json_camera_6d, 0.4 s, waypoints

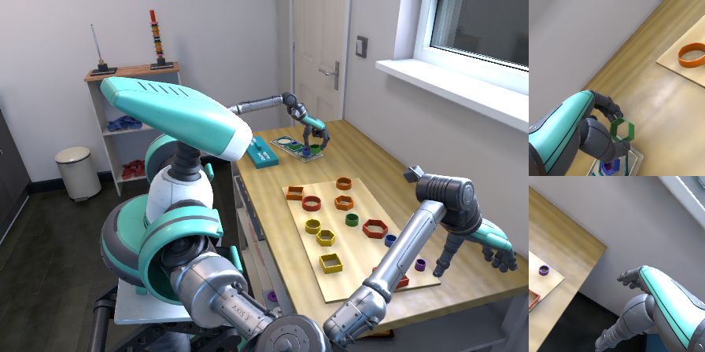R 383 169 679, 5 87 50, 97 -16 19, 96, tips 15 -12 123, 21 106 124, 4 106 125, -13 107 122, -28 104 102. L 205 -119 1435, 5 87 49, -100 4 3, 37, tips 15 -19 125, 24 -71 126, 6 -71 125, -10 -40 63, -22 -39 57. Base. Camera 696, -5 -87 -50
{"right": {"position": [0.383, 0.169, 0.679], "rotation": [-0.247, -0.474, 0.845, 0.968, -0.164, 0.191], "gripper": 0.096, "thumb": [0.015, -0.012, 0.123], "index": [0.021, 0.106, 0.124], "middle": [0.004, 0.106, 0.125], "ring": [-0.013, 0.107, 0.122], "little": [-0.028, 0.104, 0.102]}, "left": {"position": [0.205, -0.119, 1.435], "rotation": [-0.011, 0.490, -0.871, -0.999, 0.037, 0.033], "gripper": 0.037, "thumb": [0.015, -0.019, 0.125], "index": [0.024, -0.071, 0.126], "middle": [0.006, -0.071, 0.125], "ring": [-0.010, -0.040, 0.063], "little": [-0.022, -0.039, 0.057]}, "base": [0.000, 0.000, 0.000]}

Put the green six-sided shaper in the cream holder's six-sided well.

{"right": {"position": [0.383, 0.169, 0.679], "rotation": [-0.247, -0.474, 0.845, 0.968, -0.164, 0.191], "gripper": 0.096, "thumb": [0.015, -0.012, 0.123], "index": [0.021, 0.106, 0.124], "middle": [0.004, 0.106, 0.125], "ring": [-0.013, 0.107, 0.122], "little": [-0.028, 0.104, 0.102]}, "left": {"position": [0.180, -0.144, 1.496], "rotation": [0.038, 0.491, -0.870, -0.998, 0.061, -0.009], "gripper": 0.023, "thumb": [0.015, -0.021, 0.124], "index": [0.024, -0.070, 0.126], "middle": [0.006, -0.070, 0.125], "ring": [-0.010, -0.041, 0.063], "little": [-0.021, -0.039, 0.058]}, "base": [0.000, 0.000, 0.000]}
